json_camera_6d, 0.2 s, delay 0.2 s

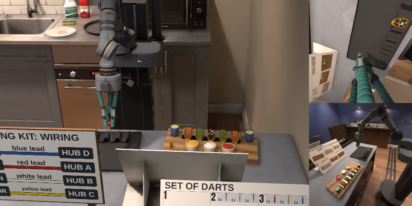R -179 81 1688, 0 97 25, -81 -15 56, 15. Base. Camera 1917, -3 -88 -48
{"arm": {"position": [-0.179, 0.081, 1.688], "rotation": [-0.581, 0.209, -0.786, -0.814, -0.146, 0.563], "gripper": 0.015}, "base": [0.000, 0.000, 0.000]}

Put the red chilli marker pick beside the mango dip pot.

{"arm": {"position": [-0.081, 0.070, 1.696], "rotation": [-0.582, 0.218, -0.784, -0.813, -0.146, 0.563], "gripper": 0.000}, "base": [0.000, 0.000, 0.000]}
